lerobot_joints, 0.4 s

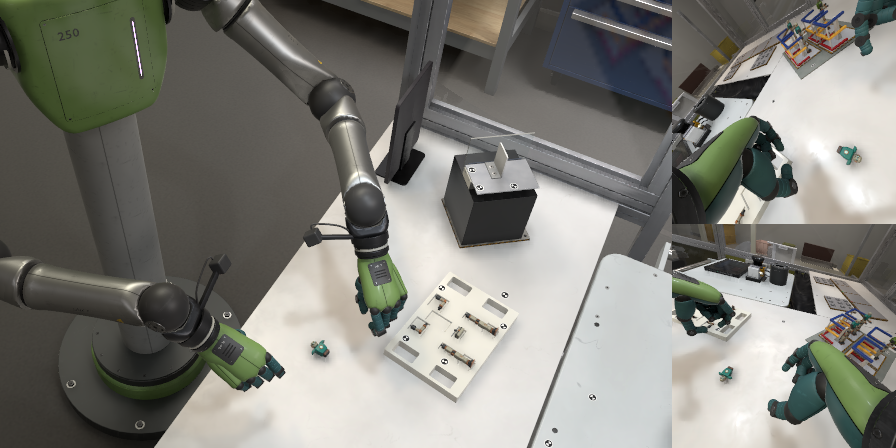R joints 52 19 -51 75 54 -57 29, 658 -6 121, -11 41 -91, 95 30 1, 31, tips 15 15 124, 15 78 125, 6 43 74, -10 40 66, -21 39 59. L joints 45 31 -41 80 39 -64 17, 672 208 86, 1 -3 -100, -97 23 -2, 11, tips 17 -28 107, 18 -65 108, 6 -44 74, -10 -40 66, -21 -39 60. Camera 1221 -334 1241, -51 41 -76, 57 82 6
{"right_j1.pos": 51.8, "right_j2.pos": 19.0, "right_j3.pos": -50.5, "right_j4.pos": 75.1, "right_j5.pos": 54.3, "right_j6.pos": -56.5, "right_j7.pos": 28.7, "right_grip.pos": 32, "right_thumb_x.pos": 15.1, "right_thumb_y.pos": 15.3, "right_thumb_z.pos": 124.4, "right_index_x.pos": 15.4, "right_index_y.pos": 78.2, "right_index_z.pos": 125.3, "right_middle_x.pos": 5.9, "right_middle_y.pos": 43.4, "right_middle_z.pos": 74.0, "right_ring_x.pos": -10.0, "right_ring_y.pos": 40.1, "right_ring_z.pos": 66.3, "right_little_x.pos": -21.3, "right_little_y.pos": 38.7, "right_little_z.pos": 59.1, "left_j1.pos": 44.6, "left_j2.pos": 30.8, "left_j3.pos": -40.9, "left_j4.pos": 80.0, "left_j5.pos": 39.3, "left_j6.pos": -63.6, "left_j7.pos": 16.8, "left_grip.pos": 12, "left_thumb_x.pos": 17.3, "left_thumb_y.pos": -28.0, "left_thumb_z.pos": 106.8, "left_index_x.pos": 17.5, "left_index_y.pos": -64.6, "left_index_z.pos": 107.9, "left_middle_x.pos": 6.5, "left_middle_y.pos": -43.6, "left_middle_z.pos": 74.3, "left_ring_x.pos": -9.7, "left_ring_y.pos": -39.7, "left_ring_z.pos": 66.0, "left_little_x.pos": -21.3, "left_little_y.pos": -38.9, "left_little_z.pos": 59.6}

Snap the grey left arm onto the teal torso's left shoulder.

{"right_j1.pos": 52.2, "right_j2.pos": 18.3, "right_j3.pos": -51.2, "right_j4.pos": 75.1, "right_j5.pos": 53.0, "right_j6.pos": -57.2, "right_j7.pos": 29.8, "right_grip.pos": 32, "right_thumb_x.pos": 15.3, "right_thumb_y.pos": 15.1, "right_thumb_z.pos": 124.4, "right_index_x.pos": 15.4, "right_index_y.pos": 78.4, "right_index_z.pos": 125.3, "right_middle_x.pos": 5.9, "right_middle_y.pos": 43.5, "right_middle_z.pos": 73.9, "right_ring_x.pos": -10.2, "right_ring_y.pos": 40.6, "right_ring_z.pos": 66.2, "right_little_x.pos": -21.1, "right_little_y.pos": 38.7, "right_little_z.pos": 59.0, "left_j1.pos": 48.0, "left_j2.pos": 34.1, "left_j3.pos": -40.5, "left_j4.pos": 71.8, "left_j5.pos": 56.9, "left_j6.pos": -59.8, "left_j7.pos": -11.2, "left_grip.pos": 11, "left_thumb_x.pos": 17.3, "left_thumb_y.pos": -27.9, "left_thumb_z.pos": 106.6, "left_index_x.pos": 17.6, "left_index_y.pos": -62.8, "left_index_z.pos": 107.9, "left_middle_x.pos": 5.5, "left_middle_y.pos": -43.7, "left_middle_z.pos": 74.3, "left_ring_x.pos": -9.7, "left_ring_y.pos": -40.7, "left_ring_z.pos": 66.0, "left_little_x.pos": -20.7, "left_little_y.pos": -38.9, "left_little_z.pos": 59.0}
